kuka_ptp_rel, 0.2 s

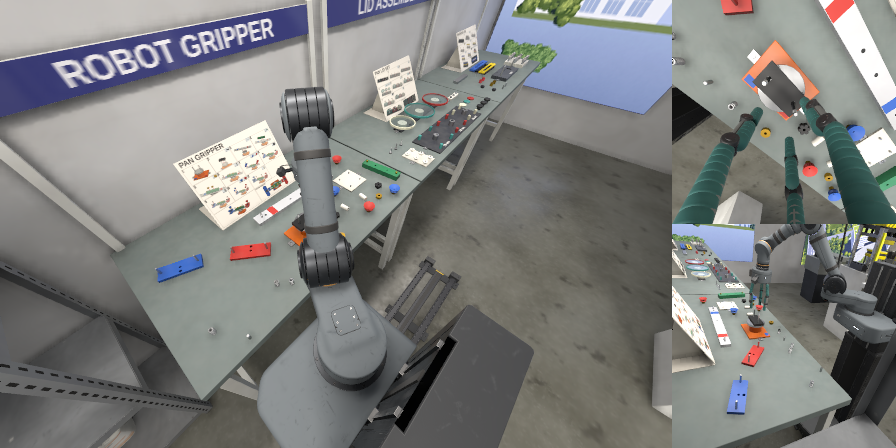R joints 27 9 29 105 -14 54 39, 494 -285 146, 1 -1 -100, 100 1 1, 67. Torso joints 813. Base. Camera -8 115 792, 44 -47 -77, -73 -69 0

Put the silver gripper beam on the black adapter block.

PTP_REL {A1 2.55, A2 0.96, A3 3.68, A4 -3.79, A5 -0.15, A6 0.23, A7 -1.97}
GRIP(41.6)
